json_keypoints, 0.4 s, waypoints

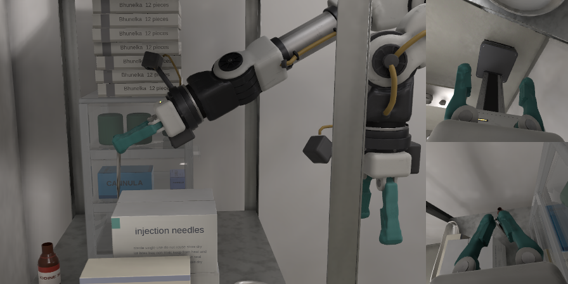R 703 -91 222, 89 4 -46, 4 -100 -2, 5. L 393 87 150, 0 0 -100, 0 -100 0, 72. Camera 653 631 362, -11 -97 -19, -99 12 -1
{"right": {"points": [596.5, -96.0, 277.4, 702.3, -78.4, 222.1, 703.3, -103.7, 221.6]}, "left": {"points": [393.1, 86.7, 269.5, 393.1, 40.7, 149.5, 393.2, 132.7, 149.5]}}

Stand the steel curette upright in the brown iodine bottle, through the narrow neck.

{"right": {"points": [697.6, -90.3, 267.4, 803.7, -69.4, 214.5, 805.6, -89.3, 214.1]}, "left": {"points": [393.1, 86.8, 269.4, 393.2, 40.8, 149.4, 393.3, 132.8, 149.4]}}
